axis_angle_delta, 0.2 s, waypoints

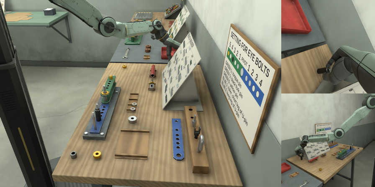R 813 56 54, -5 -34 -94, 99 -15 0, 9, tips 20 35 149, 21 75 151, 8 52 89, -13 48 79. Base. Camera 57 -1103 626, 35 79 -50, 91 -41 -1

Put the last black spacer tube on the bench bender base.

position: 0.0 0.0 0.0; gripper: 0.5; thumb: 0.0 0.4 0.0; index: 0.0 -0.2 0.0; middle: 0.0 0.0 0.0; ring: 0.0 0.0 -0.1
base: 0.0 0.0 0.0
